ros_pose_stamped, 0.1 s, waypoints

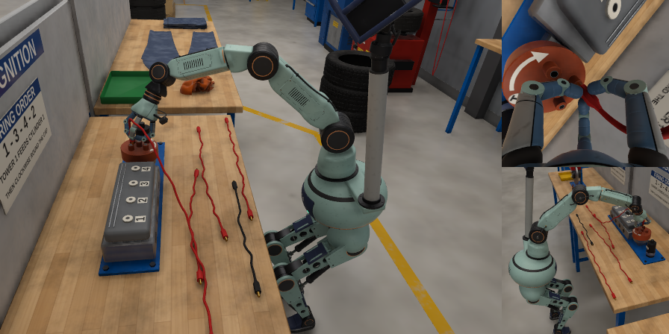R 691 -53 164, 46 32 -83, 83 17 53, 13, tips 0 -13 127, 13 5 132, -16 6 131. Base. Camera 514 1176 834, -17 -82 -54, -98 16 6
pose: {position: {x: 0.6906, y: -0.0534, z: 0.1645}, orientation: {x: 0.581, y: 0.759, z: 0.279, w: 0.092}}
gripper: {position: 0.0134}
thumb: {thumb_x: 0.0000, thumb_y: -0.0130, thumb_z: 0.1269}
index: {index_x: 0.0134, index_y: 0.0046, index_z: 0.1315}
middle: {middle_x: -0.0158, middle_y: 0.0063, middle_z: 0.1313}
base: {forward: 0.0000, left: 0.0000, turn_left: 0.000}

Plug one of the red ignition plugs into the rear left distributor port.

pose: {position: {x: 0.6960, y: -0.0548, z: 0.1605}, orientation: {x: 0.581, y: 0.759, z: 0.279, w: 0.092}}
gripper: {position: 0.0007}
thumb: {thumb_x: 0.0000, thumb_y: -0.0125, thumb_z: 0.1271}
index: {index_x: 0.0040, index_y: 0.0051, index_z: 0.1271}
middle: {middle_x: -0.0071, middle_y: 0.0022, middle_z: 0.1261}
base: {forward: -0.0005, left: 0.0003, turn_left: 0.000}
